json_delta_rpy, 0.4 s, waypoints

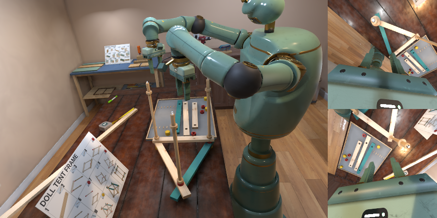R 533 -73 470, 0 1 -100, 71 71 1, 46. L 383 242 466, 1 1 -100, 51 -86 0, 46. Base. Camera 333 1000 825, 15 -87 -48, -99 -11 -12

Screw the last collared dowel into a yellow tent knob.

{"right": {"position": {"x": 2.8, "y": 5.4, "z": -1.2}, "rotation": {"roll": -0.3, "pitch": 0.1, "yaw": 0.0}}, "left": {"position": {"x": 2.9, "y": 5.1, "z": -1.9}, "rotation": {"roll": -0.2, "pitch": 0.1, "yaw": 0.0}}, "base": {"forward": 30.5, "left": 52.6, "turn_left": -0.1}}
